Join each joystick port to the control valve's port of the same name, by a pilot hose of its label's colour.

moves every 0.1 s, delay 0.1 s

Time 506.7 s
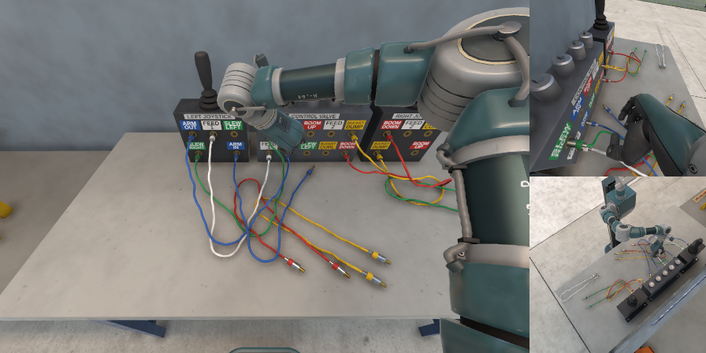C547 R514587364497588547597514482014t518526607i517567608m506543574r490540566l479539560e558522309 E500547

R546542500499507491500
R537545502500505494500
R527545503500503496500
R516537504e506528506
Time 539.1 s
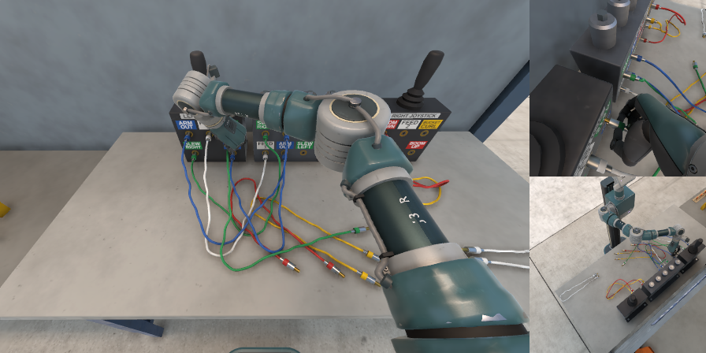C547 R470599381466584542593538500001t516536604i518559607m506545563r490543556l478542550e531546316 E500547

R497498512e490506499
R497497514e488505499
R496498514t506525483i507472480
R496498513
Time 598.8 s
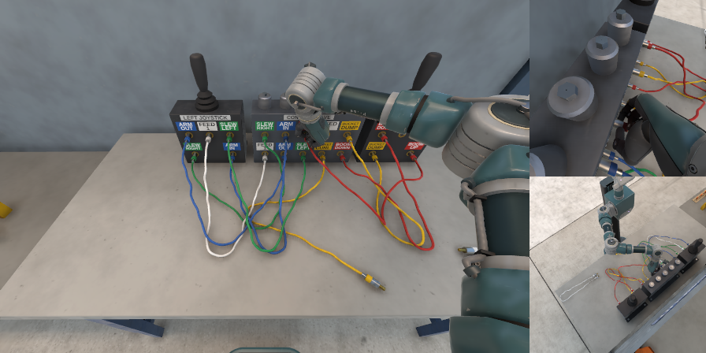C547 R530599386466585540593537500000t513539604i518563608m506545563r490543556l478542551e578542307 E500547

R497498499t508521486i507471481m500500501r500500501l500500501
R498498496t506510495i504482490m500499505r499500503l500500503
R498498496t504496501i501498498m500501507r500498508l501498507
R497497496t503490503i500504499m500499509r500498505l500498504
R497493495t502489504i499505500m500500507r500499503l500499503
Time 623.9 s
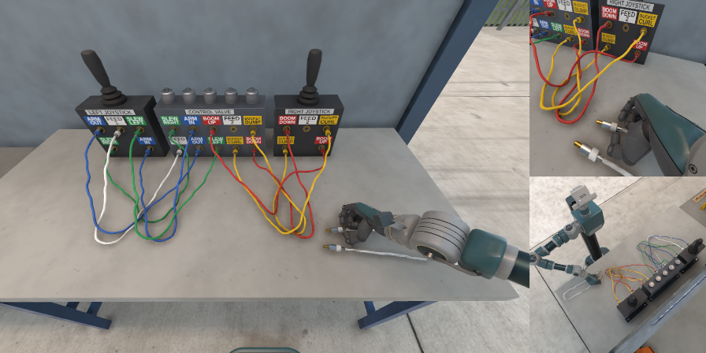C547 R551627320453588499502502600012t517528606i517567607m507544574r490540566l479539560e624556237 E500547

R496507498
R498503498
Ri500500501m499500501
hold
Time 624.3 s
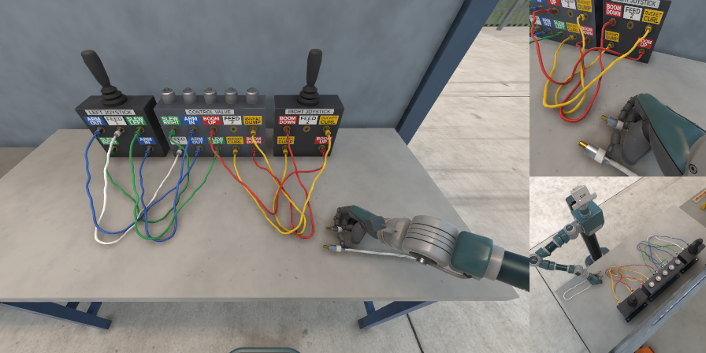C547 R549630319453588500501501600012t517528606i517566607m507544574r490540566l479539560e624556239 E500547

Rt501504499i501496499m500500499r500500499l500500499
R498501498t501514495i502488495m500500497r500500497l500500498
R498500499t503524488i504479488l500500497
R498498499t504526484i505477485m500500497r500500497
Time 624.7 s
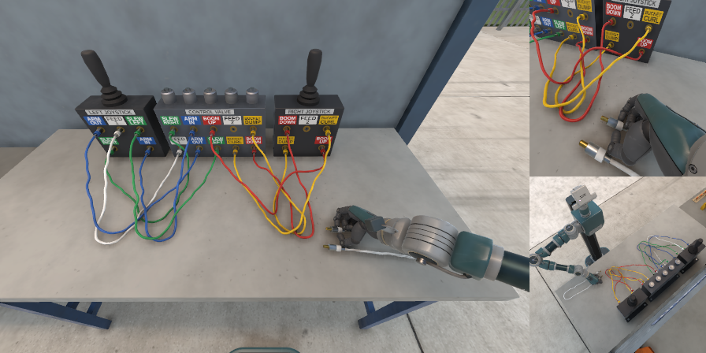C547 R549630319453588499501501600005t518532605i518562606m506544572r490540565l479539559e624556239 E500547

Rt503520489i504482490m500500497r500500497l501501498
Rt502516492i503484493m500500497l501501498
Rt501512494i502487495m500500497r500500497l501501498
Rt501508496i502490496m500500497l500500498
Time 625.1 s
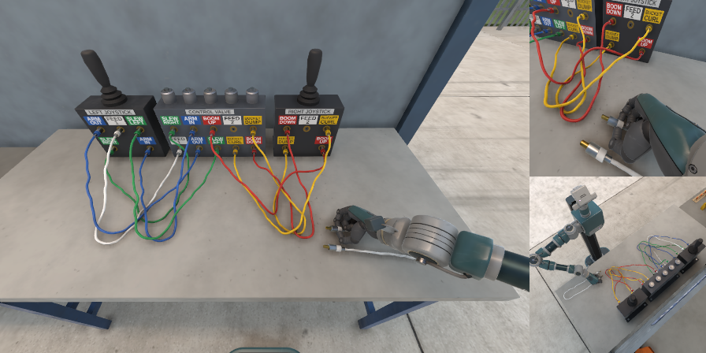C547 R548629319453588499502502600000t518537604i518561605m506544568r490540561l479540556e624556239 E500547

Rm500500497r500501497l500500498
Rm500500497l500500498
R499497499t501512494i502487494r500501497l500501498
R499493499
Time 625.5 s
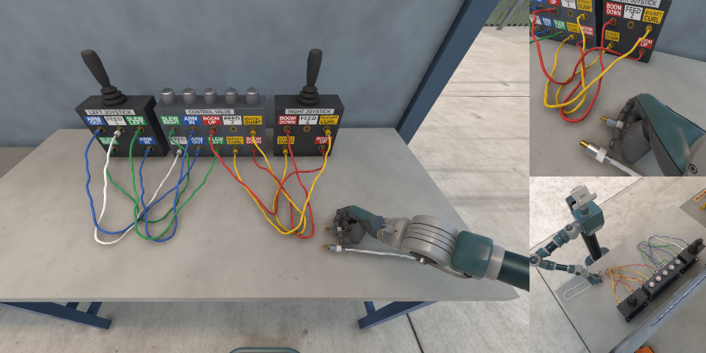C547 R548629319453588499501502600001t518536605i519561607m506544565r490541558l479540553e624556239 E500547

R498486499m500501499r500501498l500501498
R498480500
R501474502
R503469505500502500500
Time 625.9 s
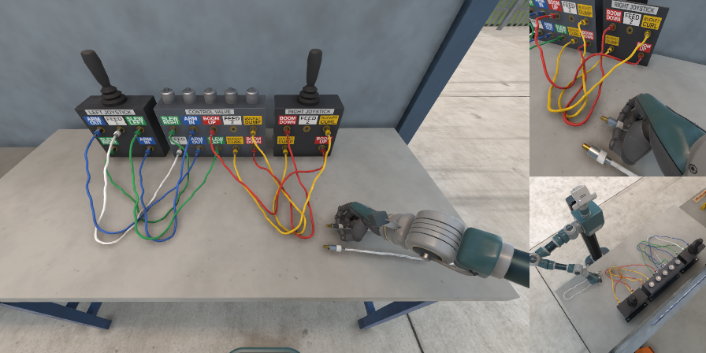C547 R548624319453588499502502600002t518536605i518560607m506544563r490542556l478542551e624556237 E500547

R505464509500508500500
R507461512500516499500
R508461515500524499500
R506463517500528500500t501514493i503486492r499501500
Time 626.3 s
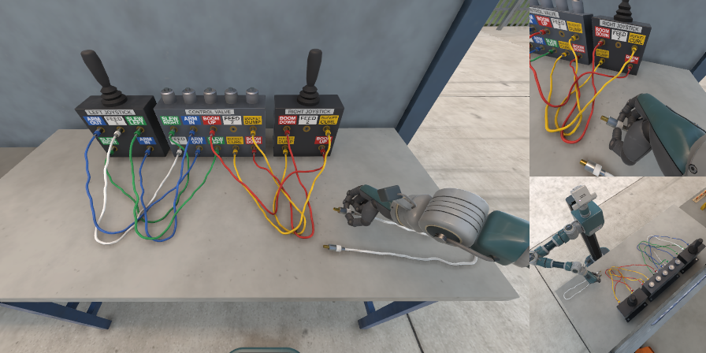C547 R551610323453588505513502599002t518536605i518560607m506545563r490542556l478542551e624555235 E500547

R503468520500531500500t502517491i504483490
R500473524500532500500t502519489i504481488
R493483529499532500500t503522486i505479485
R487492533498532501500t504524484i506477484e479486571
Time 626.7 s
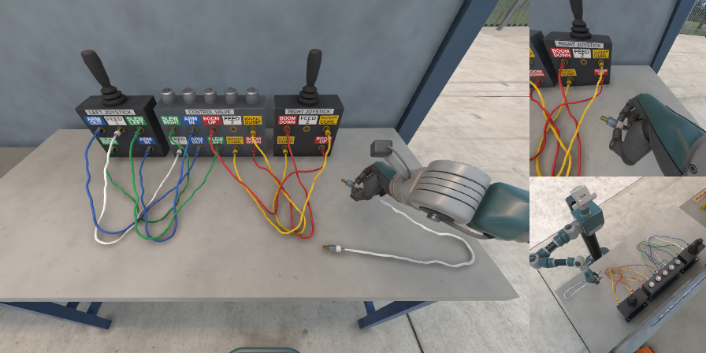C547 R553596333459588524554502584001t517536605i518560607m506545563r490543556l478542551e623553247 E500547

R482498534496532503500t505526481i506475481
R480499533495531506500
R478500531494530510500t504526482
R477500531494529512500
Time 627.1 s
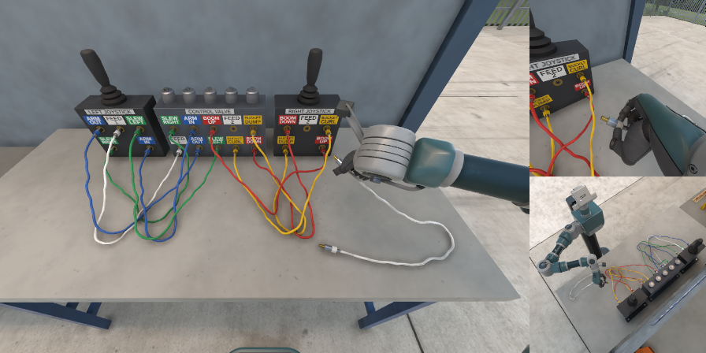C547 R548594347468588536585510552001t518536605i518560606m506545563r490543556l478542551e613547275 E500547

R476500532496528513500
R475501534497526514500
R475502538498521512500
R478502541500514508500
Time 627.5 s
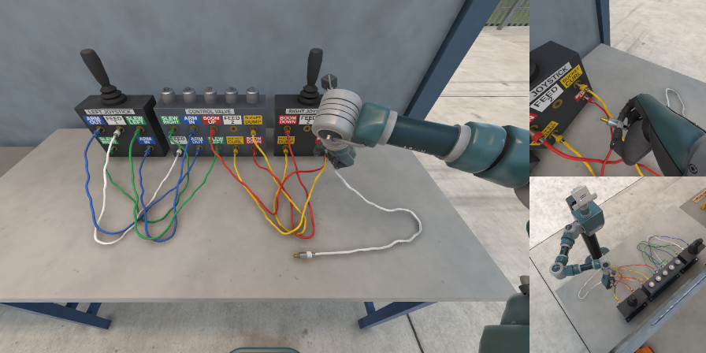C547 R538594361467584543595530513001t517537605i518560607m506545563r490543556l478542551e598547293 E500547

R486507538500507504500
R495511531
R501512521
R502509513
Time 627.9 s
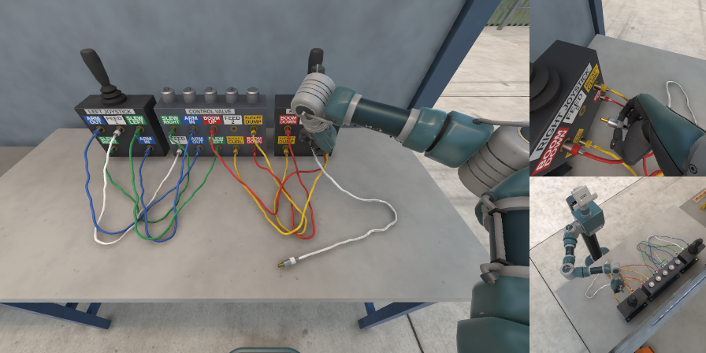C547 R532597377467582546593537500001t517537605i518560607m506545563r490543556l478542551e587549302 E500547

R501504506501500500500t505524483i506476482
R500501501t505521487i505479486m500501498r500501499l500501499
Rt504517491i504482489r500501498
Rt503513494i503486492m500501498
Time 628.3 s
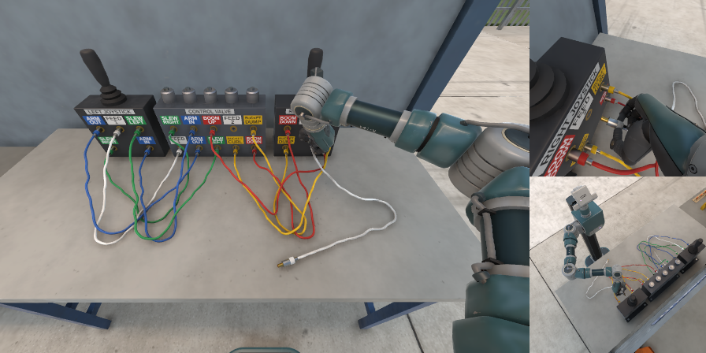C547 R533600381467582547593537500001t517536605i518560607m506545563r490543556l478542550e586551303 E500547

Rt502511494i503488493
R499500500t502512494m500500501r500500501
R498502505497501500500
R496503510495502500500
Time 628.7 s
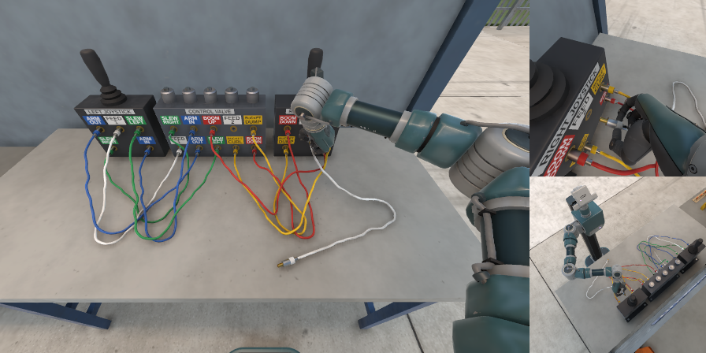C547 R533600381467582547593537500002t517535606i522559607m506546561r490543554l478543550e586551303 E500547

R496503512495501500500
R497502510i498488493l501499501
R499500508
R499499505
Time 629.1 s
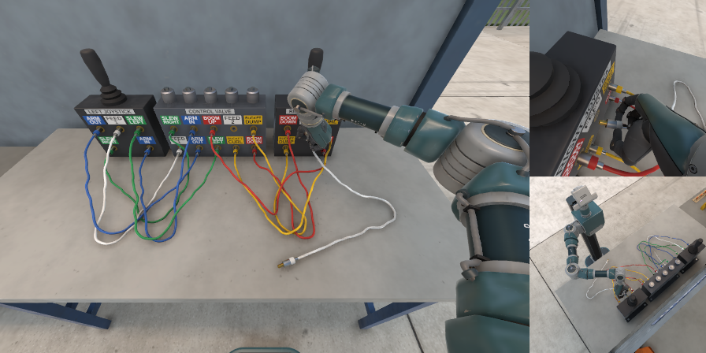C547 R532601385467585542593537497002t517535606i523559607m506546562r490543555l478542550e581551306 E500547

R500499504
R499499503
R499499502t505514492i501487492
Rt505517490i501484490
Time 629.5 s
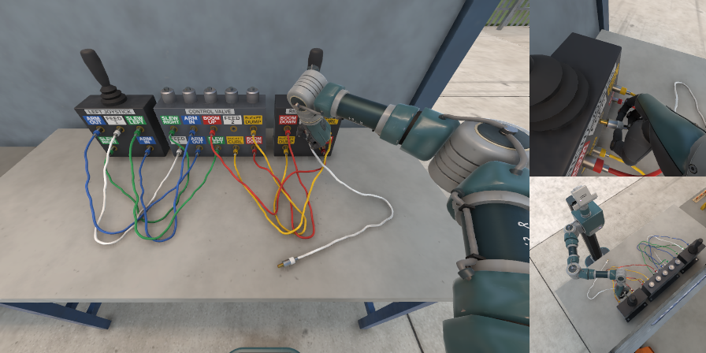C547 R532601388467585542593537497002t516535606i520559607m506546562r490543556l478542550e579551307 E500547

Rt506520488i501482488
Rt506522486i500480485
Rt507525483i503477483
R500499500500501500500t508527482i505476482
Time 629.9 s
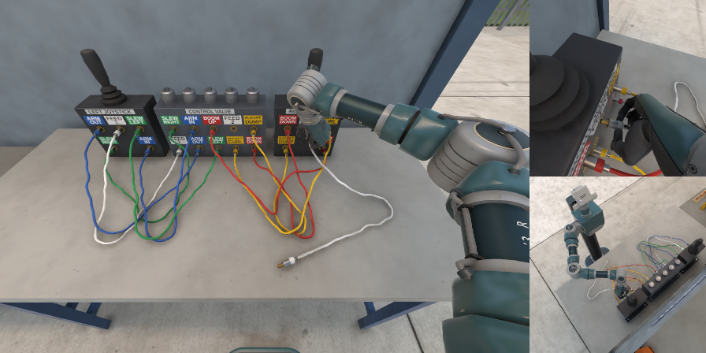C547 R532601388467585542593537497001t516536605i519559606m506546562r490543556l478542550e579551307 E500547

hold
R499499499
R500500496
R501500495
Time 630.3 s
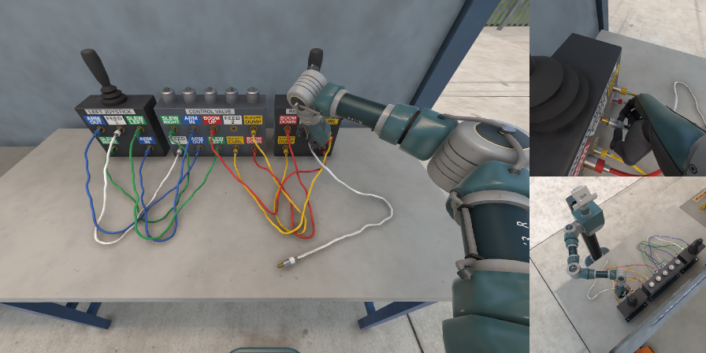C547 R532601388468585542593537496001t517536605i518560606m506546562r490543556l478542550e579551307 E500547

R502501494t504523485i505478485
R502501496t503520488i504481488m500500499r500501498l500501499
R501500498t502516491i503485491m500500498
Rt501512495i502488494m500500499
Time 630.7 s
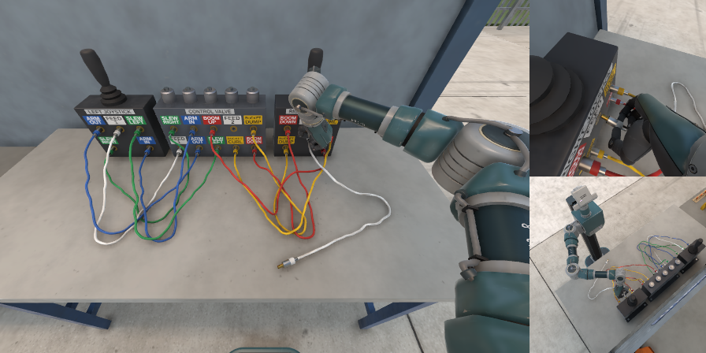C547 R533602386468585542593538496001t520536605i518560606m506546562r490543555l478542550e581551306 E500547

R499499499t502512494r499500500
hold
Rm500500501r500500501l500499501
hold
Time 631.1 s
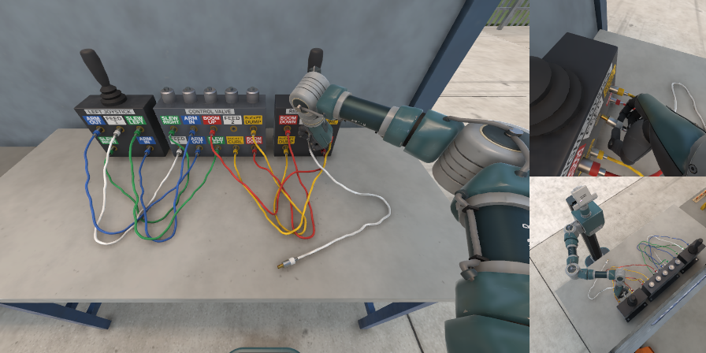C547 R534602386468585542593538496002t520535606i518560607m506546561r489544555l478543549e581551306 E500547

hold
hold
R497497498500494500500
R495495498500489500500
R496496498500491500500
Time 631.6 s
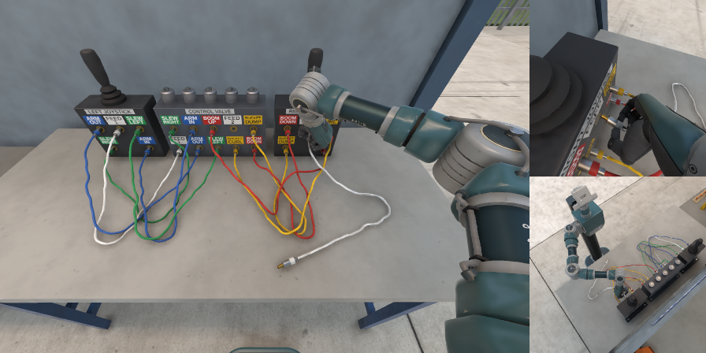C547 R533602386466585541593537499002t520535606i518560607m506546562r490544555l478542550e581551306 E500547

hold
hold
R499500501t500513493m500499501r500499500
R500500502
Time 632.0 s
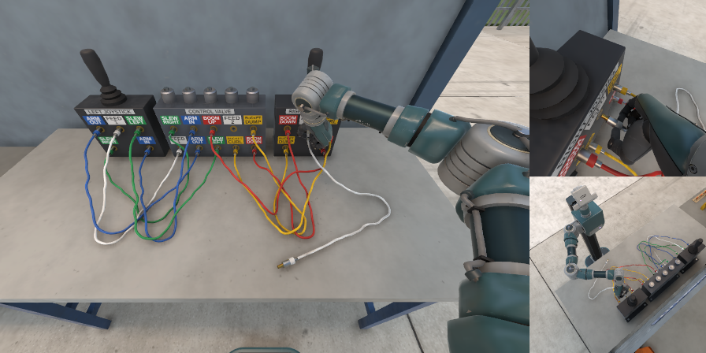C547 R532601386463585538592538506002t520535606i518560607m506546562r490544555l478542550e582551305 E500547

R499499503
R499499503
hold
hold
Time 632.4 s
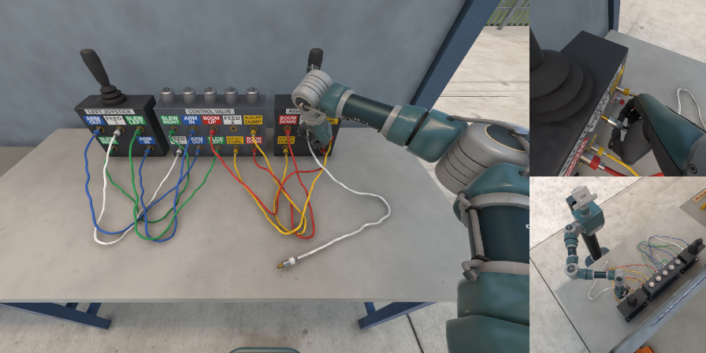C547 R532601387463585538592538506002t519535606i518560607m506545563r490543556l478542550e581551306 E500547

hold
R499498501501502500500
R499497502501504500500
R500495502501505500500t501514493i503486492
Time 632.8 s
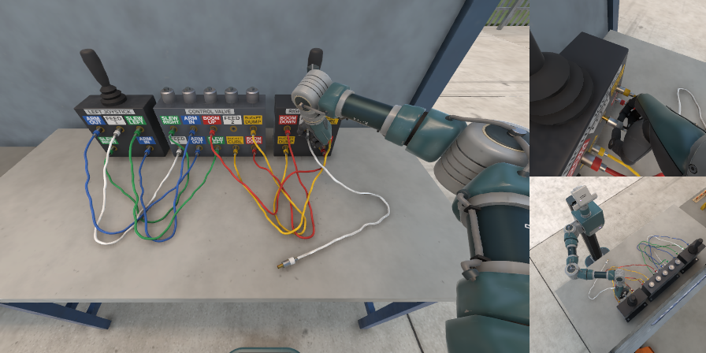C547 R532601388464584539593538505002t519535606i518560607m506545563r490543556l478542550e581551306 E500547

R500495502501504500500t502517490i504484490
R499496504501503500500t502520488i504481488
R498497507t504522485i505479485
R496497510t504524483i505477483
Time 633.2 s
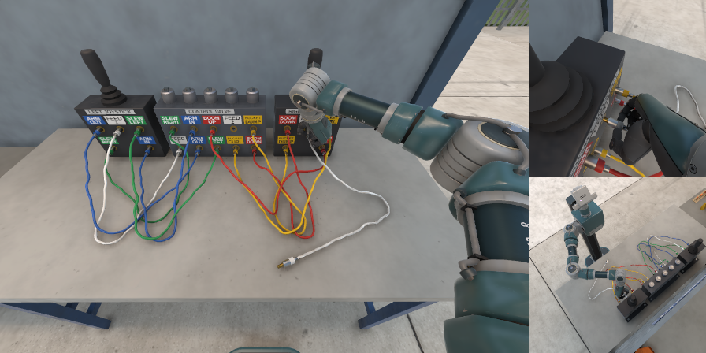C547 R533600389466584542593538500001t517536606i518560607m506545563r490543556l478542550e580551307 E500547

R495497512t505526481i506475481
R495496513t505527481i506475482
R495496514
R495497514t506525483
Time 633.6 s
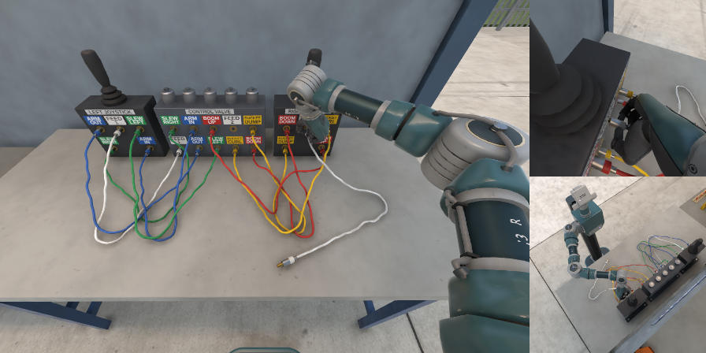C547 R532600393466584542593538499000t515538604i518561607m506545563r490543556l478542550e576551309 E500547

R494498512
R496497511
R497498507
R498498503
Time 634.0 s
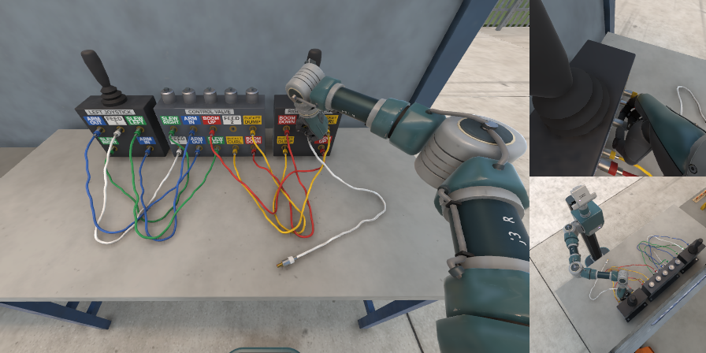C547 R531600395466584542593538499000t514539603i518563607m506545562r490543556l478542550e574551311 E500547

R498498500
R498498500
hold
hold
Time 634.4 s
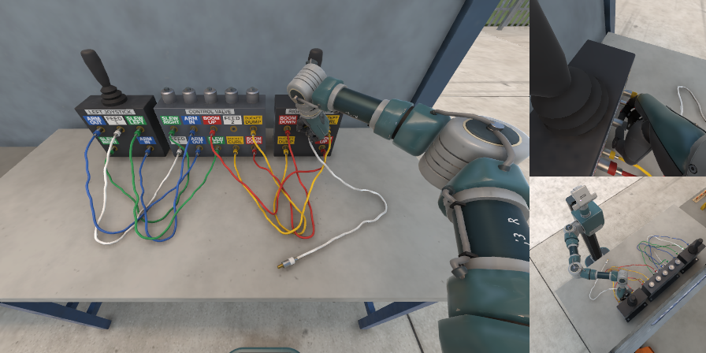C547 R532600393466584542593538499000t515539603i518562607m506545563r490543556l478542550e576551309 E500547

R498498499t506521486i506474483m500500501r500500501l501500501
R498498497t504509495i503484492m500499505r500499504l501499503
R498498496t502495501i500498499m500498508r500498508l501498507
R498497496t502489503i499504500m500500506r500498505l500498505
R497493495t502489503i499505500m500500504
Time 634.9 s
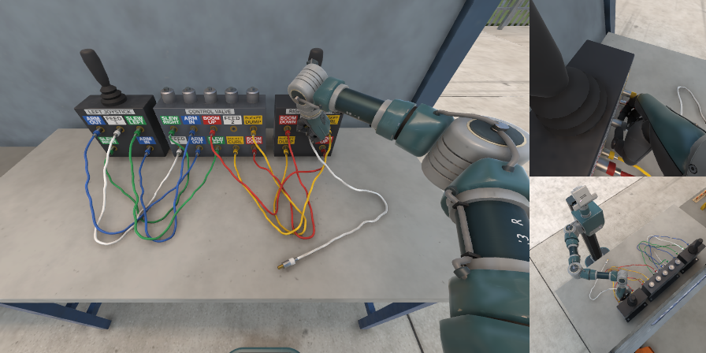C547 R532599392466584542593538500001t516537604i518562607m506543567r490542559l478540553e577551308 E500547

R497487494m500500503r500500503l500500502
R499479488t500498501i500501500m500500504
R499472481500499499500r500500502
R498470468500494498500r500500502l501500502
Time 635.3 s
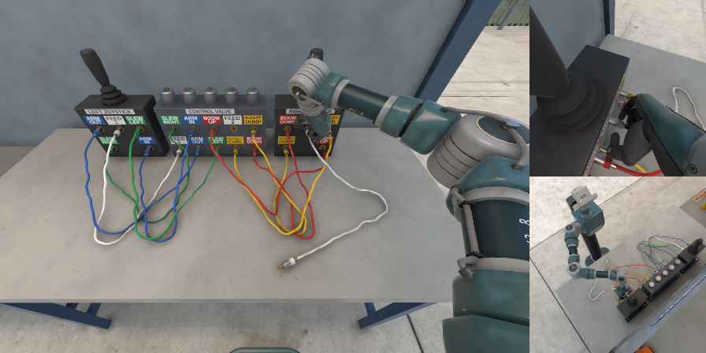C547 R532595390466584542593538500014t518527607i517568608m506543572r490541564l478539557e579548307 E500547

R498472458501488498500i500499500e527484482
R498481450501479497500
R498490448501470495500i500499500
R497500451502465494500i500499500
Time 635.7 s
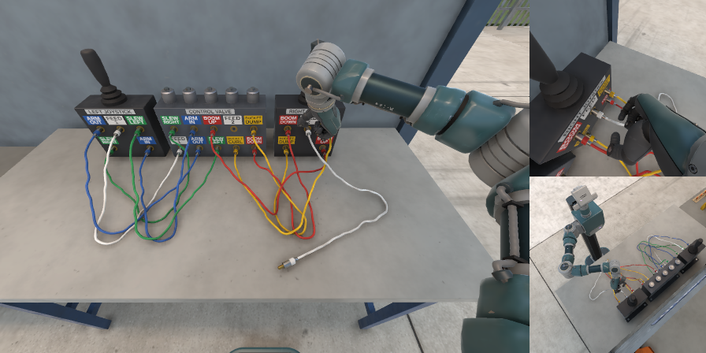C547 R531584374462584537592535516013t517528607i517567608m506544574r490541566l479539559e589542300 E500547

R497505454503464494500
R496510456504463495500
R495512457505463496500
R496514458505463497500
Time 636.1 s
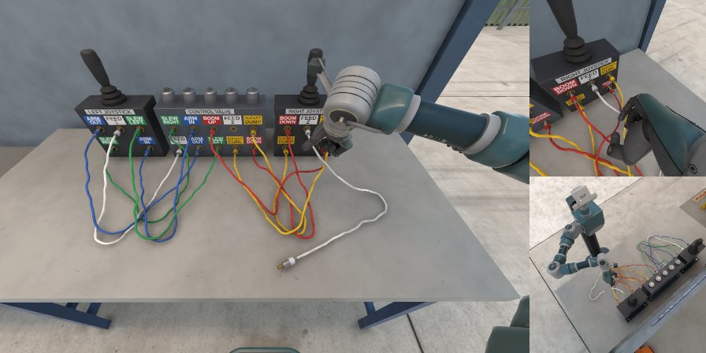C547 R530585354454587519575525562012t517528607i517566608m506544574r490541566l479539559e604545287 E500547

R496515459505463497500
R495517459506463498500
R494519460506463499500
R495521460506464501500
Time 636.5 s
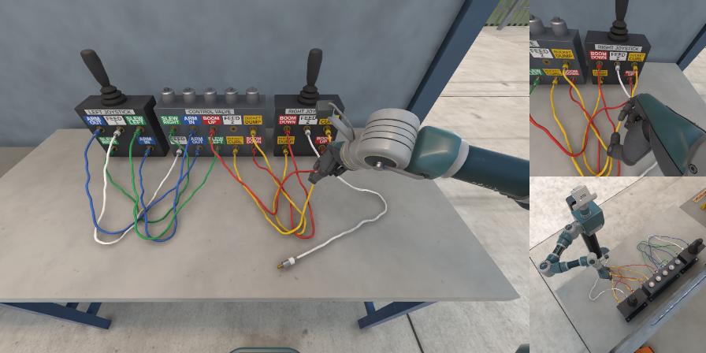C547 R528592337453588501533516593012t517528607i517566608m506544574r490541566l479539559e615550271 E500547

R495523460506464501500
R494526458506465502500
R493529458506467503500
R492530460505473503500
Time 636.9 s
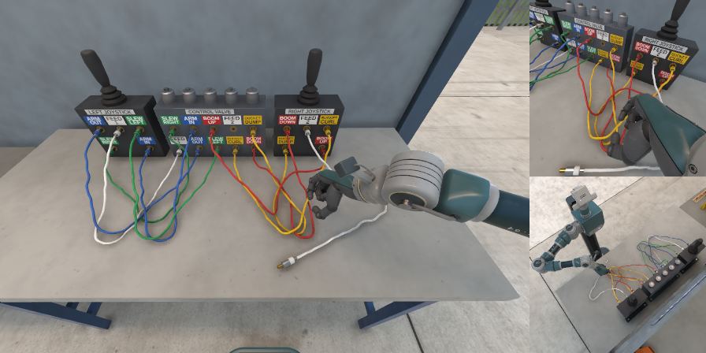C547 R526602319456588485482507598012t517528607i517566608m506544574r490541566l479539559e621555256 E500547

R492530463503481502500
R493525473501490500500
R494518484
R496509493
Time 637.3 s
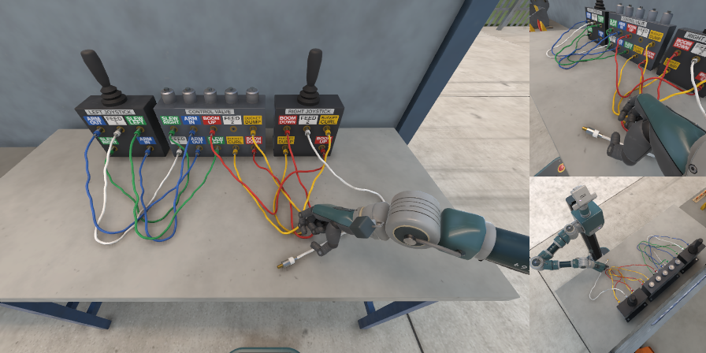C547 R524614305459588477454502589012t517528607i517566608m506544574r490541566l479539559e623557249 E500547

R498503498500500500500
R499500499
hold
R498500498
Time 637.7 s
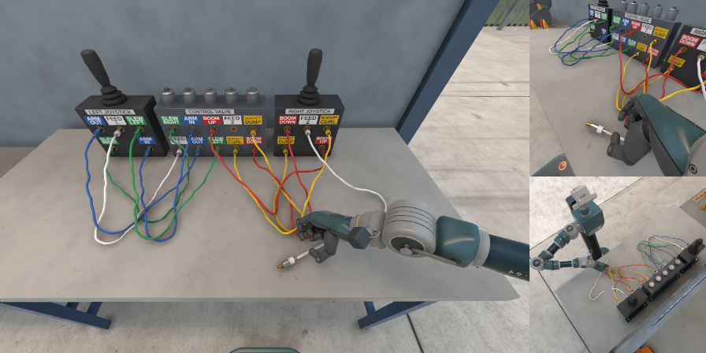C547 R523617303459588477454502589012t517528607i517566608m506544574r490541566l479539559e623558249 E500547

R492503496e500498505
R485508493
R480516490500501500500
R480523488500502500500
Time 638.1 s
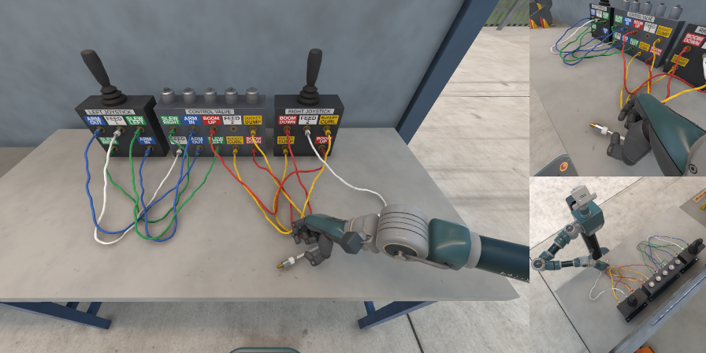C547 R519619301459588477454502589012t517528607i517566608m506544574r490541566l479539559e622558252 E500547

R484523489
R489519492
R494514495
R497510497
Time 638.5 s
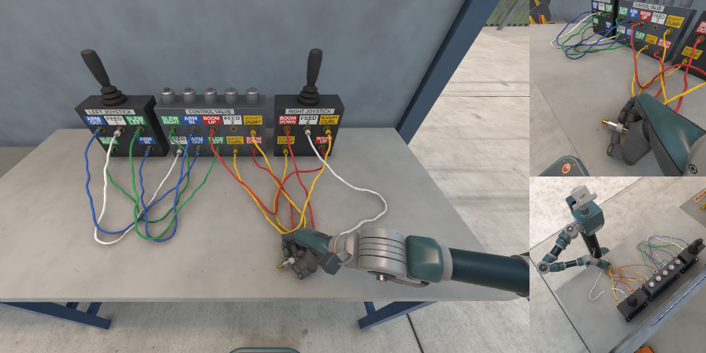C547 R514628298458588477455502589012t517528607i517566608m506544574r490541566l479539559e620563258 E500547

R499505499
Rt500500499
Rm500500501
hold
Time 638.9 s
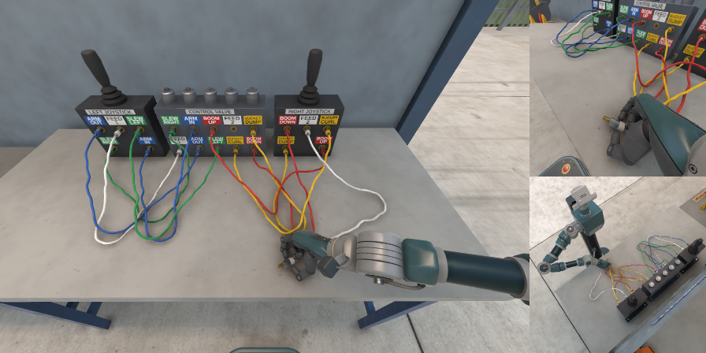C547 R514629298458588478455501589012t517528606i517566607m506544573r490541566l479539559e620565259 E500547

Rt500502500i500498500
R499500499t500505500i500495500
R498498499
Ri500495500
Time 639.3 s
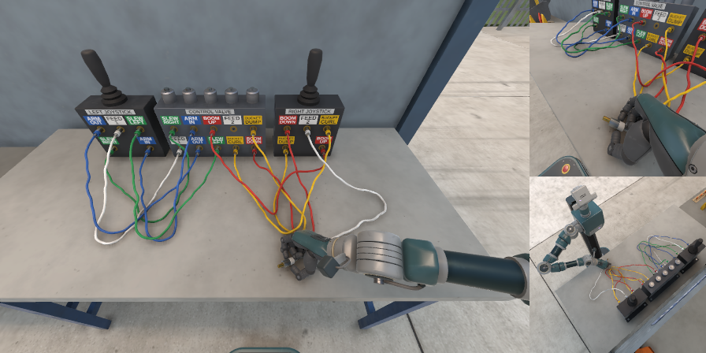C547 R514629298458588478455502589009t517530606i518564607m506543573r490541566l479539559e620565259 E500547

R498499499500501500500i500495500
Ri500499500
Rt501508496i502491495m500500499r500500499l500500499
Rt503521488i505479486m500500497r500500497l500500497
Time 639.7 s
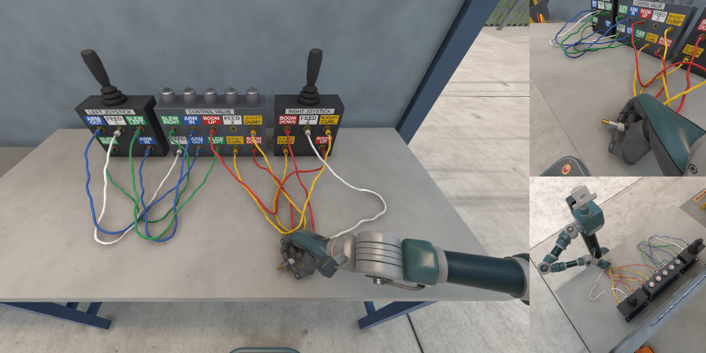C547 R513629297458588478456502590005t517532606i518561608m506543574r490541566l479539559e619565259 E500547

Rt504528481i506473479
R499499500i506475481m500500497r500500497
R500496500i506475481m500500497r500500497l501501498
R501492501m500500497l501501498
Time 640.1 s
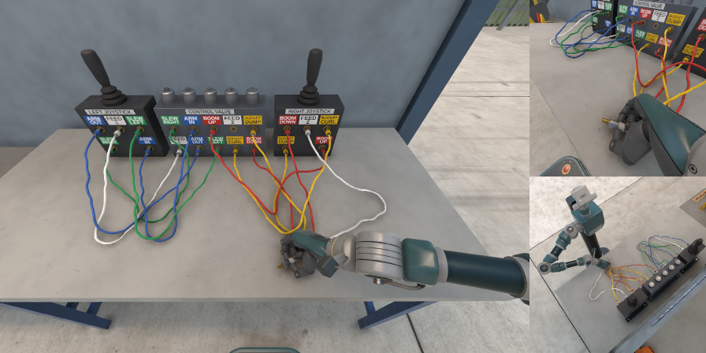C547 R513629298458588478456502590001t517535605i519558607m506543570r490541563l479540556e619565259 E500547

R501486503m500500497r500500497l501501498
R501481506i506474480m500500497r500500497l500500498
R500476512500501500500
R498472518500503500500m500500497r500501497l500500498
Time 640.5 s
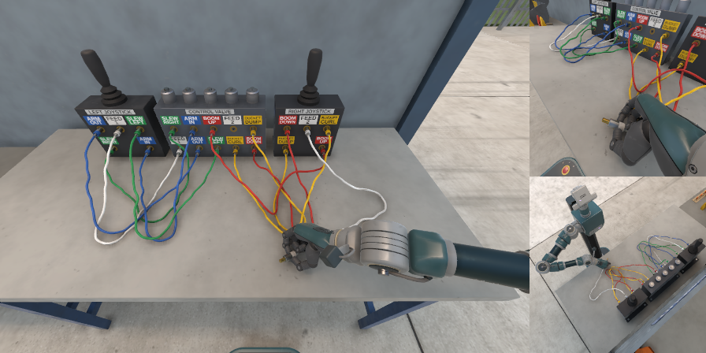C547 R514622300458588478456502590001t517536605i518559607m506544567r490541559l479540554e620562258 E500547

R494469525500508499500
R490467530500512499500e493491522
R486468535500517500500m500501498r499501499l500501499e488491530
R483470537500521500500
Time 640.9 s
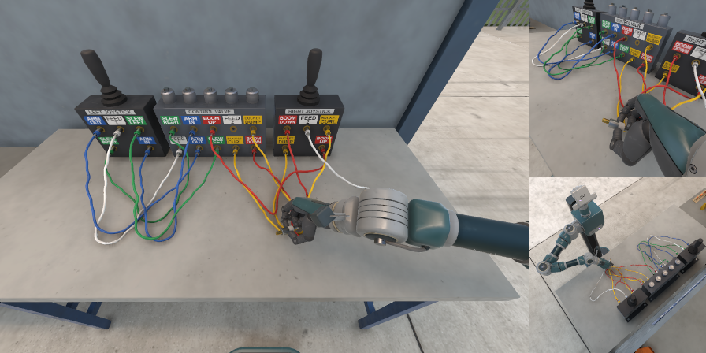C547 R512609311456588483469502595001t517536605i519559607m506544564r490542557l479541552e618559264 E500547

R480473535500525500500
R478476532499528499500
R477480528498530499500
R476483524498532500500
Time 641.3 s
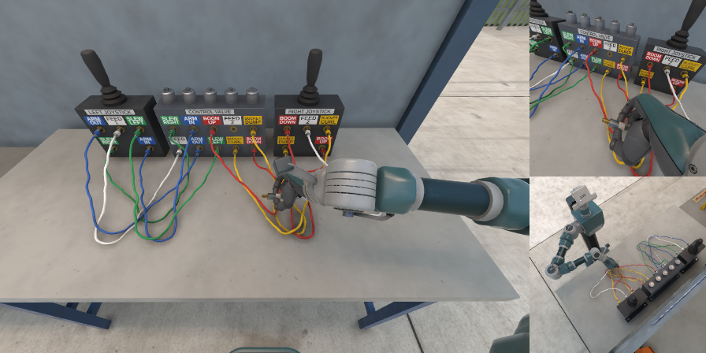C547 R504598327453588499505504600001t517536605i519559607m506545563r490542557l478542551e608557282 E500547

R476486521497534501500e451490548
R476487521496534501500e446491544
R476490522496534501500
R475493523496533502500
